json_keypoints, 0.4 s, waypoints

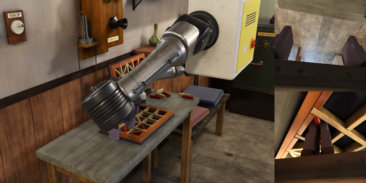R 441 -75 32, 4 4 -100, -70 -71 -5, 7. L 260 300 139, -1 -1 -100, 1 -100 1, 94. Camera -315 1119 668, 49 -80 -35, -85 -53 -1
{"right": {"points": [435.7, -79.1, 151.4, 450.0, -65.3, 32.3, 431.4, -84.2, 30.8]}, "left": {"points": [260.8, 300.8, 258.7, 260.5, 242.7, 139.3, 259.8, 356.6, 138.2]}}

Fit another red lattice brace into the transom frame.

{"right": {"points": [435.7, -79.1, 150.4, 455.3, -60.0, 31.7, 426.1, -89.6, 29.4]}, "left": {"points": [260.7, 301.0, 258.9, 260.5, 242.8, 139.4, 259.8, 356.7, 138.3]}}
